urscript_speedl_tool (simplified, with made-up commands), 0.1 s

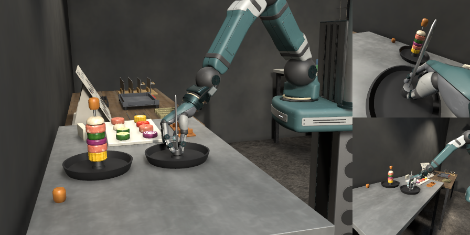R -8 320 1059, 5 91 -42, -99 0 -12, 3, tips 2 34 125, 28 59 125, 7 44 70. Base. Camera 1200, -1 21 98, 100 3 0

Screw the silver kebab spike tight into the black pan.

speedl(in_tool([0.000, 0.000, 0.000, 0.00, 0.00, 0.00]), a=5)
rq_move(255)
set_thumb([0.016, -0.005, -0.002])
set_index([-0.015, 0.014, 0.001])
set_middle([0.000, 0.000, 0.000])
set_base([0.000, 0.000, 0.00])
